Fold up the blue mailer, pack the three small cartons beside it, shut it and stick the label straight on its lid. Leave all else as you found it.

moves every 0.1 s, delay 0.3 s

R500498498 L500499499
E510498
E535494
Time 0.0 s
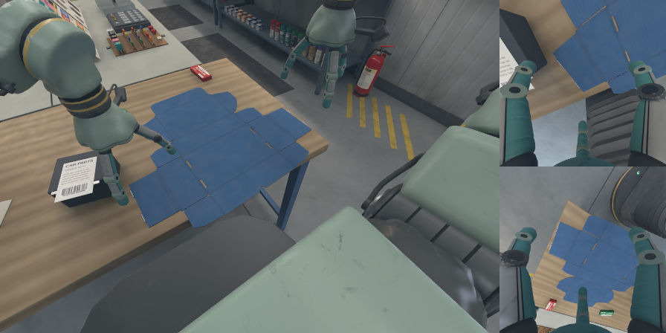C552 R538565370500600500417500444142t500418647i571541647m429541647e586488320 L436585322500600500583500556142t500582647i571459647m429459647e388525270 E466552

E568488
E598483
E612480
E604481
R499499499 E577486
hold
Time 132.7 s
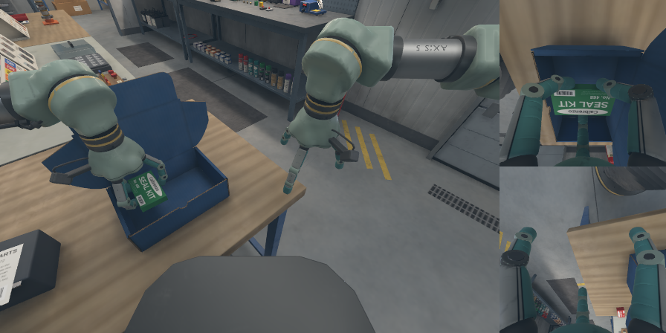C546 R529583338501599510400500505142t500418647i571541647m429541647e596523312 L434594325499600500406500534056t500532645i525492643m456475647e373533292 E500546

hold
hold
L501498499
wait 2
L501503500
L500509501
L499520502
L498529503
L498536503i488496497m524518494
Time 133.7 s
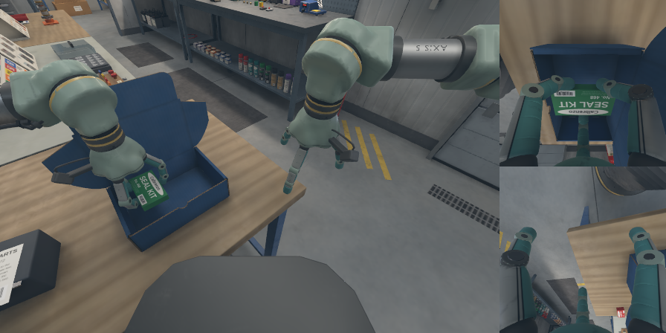C546 R529583339501599510400500505142t500418647i571541647m429541647e596523313 L435594325500600500406500534056t500532645i524492643m455476647e373533292 E500546

L499540501
L500539500500500500500e501519505
L500536499
L501527499
L501518499i491500497m528513494
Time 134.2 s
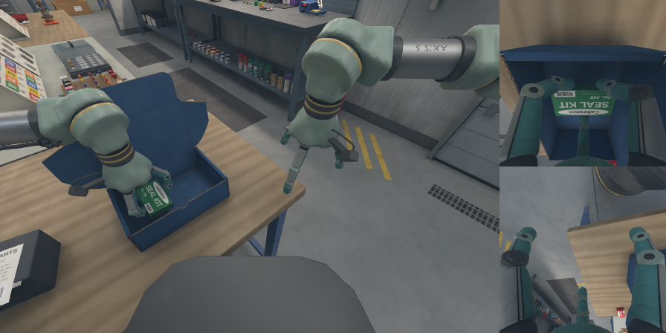C546 R529583339501599510400500505142t500418647i571541647m429541647e596523313 L434604327500600500406500534056t500532645i524492643m454476647e373539293 E500546

L501509499
hold
Li489499497m526516494
hold
Li488498497m524517495
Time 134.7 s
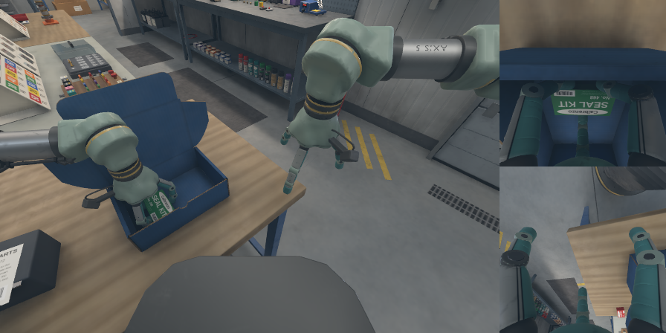C546 R529583339501599510400500505142t500418647i571541647m429541647e596523313 L434615327500600500406500534056t500532645i525493643m456474647e373545294 E500546

hold
Rt500504500i496498500m504498500 L500499499t500495499i491498498m519513497
R504496496500499499500t500512500i489494500m511494500 Lt500498500i497499500m507504500
R509492492500497497500t500512500 L500498499t500501500i501500500m500499500
R517484484500494495500t500510499i491495499m509495499 L500497499t500502500i502499500m499499500
R524477477500491492500t500506499i491495499m509495499 Lt500503500i503498500m498499500
R531471472501488490500t500505500i491495500m509495500 L501496499t500504500i504497500m497499500
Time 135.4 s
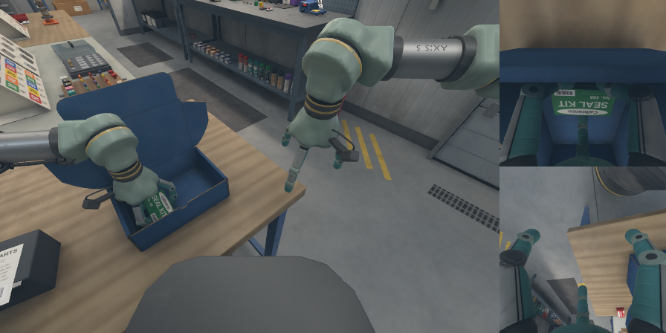C546 R530583338501599510400501505132t500426647i564537647m436537647e596523312 L434616327500600500406500534058t500532645i525493644m455474647e373545294 E500546

R535468468501487488500t500505500i496497500m505497500 L501495499t500518501i519485502m490495500
R537467466500486488500t500507500i497498500m503498500 L501490499i517484502m490495500
R538466465500486487500t500499500i496497500m505497500 L501482499i514486502m495497500
R538466466500486487500t500504501i487493500m512493500 L501469499m501500500
R538466466500486487500t500502500i499500500m500500501 L501456499t500502501i502497501m505502500
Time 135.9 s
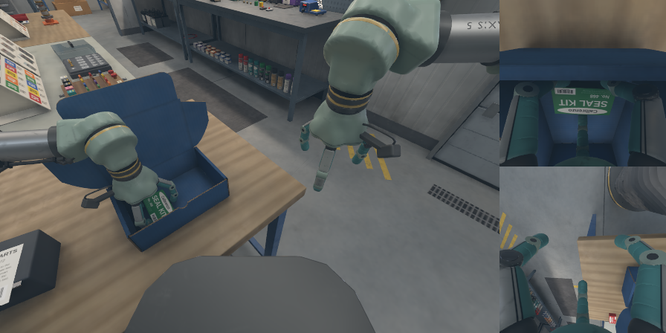C546 R540574330511599512401512492107t500436647i553531647m448530646e601515306 L434615327500600500406500534079t500544646i536485645m448470647e373544294 E500546

R538466465500486487500i503502500m497502500 L505449496500499500500m506503500
R538466465500486487500 L512447491500498500500t500501500i501499500m506504500
R538466465500486487500 L527451481500495500500m506504500
R537466466500486487500 L542457472500492500500e524474520
R536467467500487488500 L555463463500490500500
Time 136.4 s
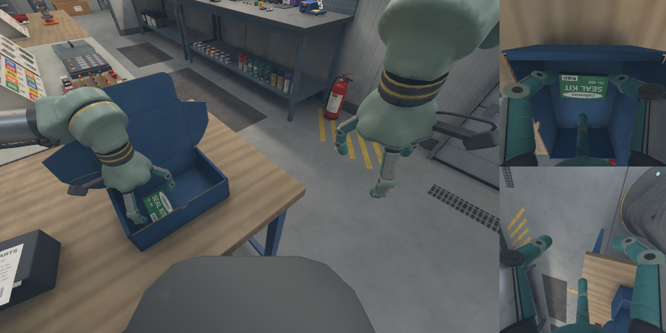C546 R554561317524596516408528474100t500441647i549529647m451528647e608503293 L434602326500600500406500534093t500553647i545474647m449470647e372539293 E500546

R534469469500488489500 L560467460500489500500
R528475474500490491500 L553473463499490500500
R521482480500492493500 L542479470499491500500
R512489488 L526487481
hold
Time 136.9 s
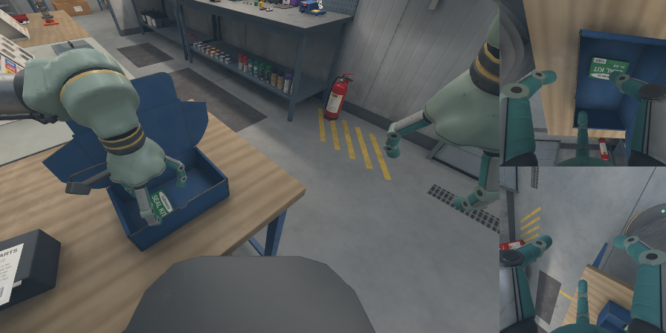C546 R568549305535591522419541458102t500441647i551530647m449529647e615495276 L451586316500600501403500524090t500553646i546474647m454474647e381529301 E500546

hold
R499498499500500499500
hold
hold
hold
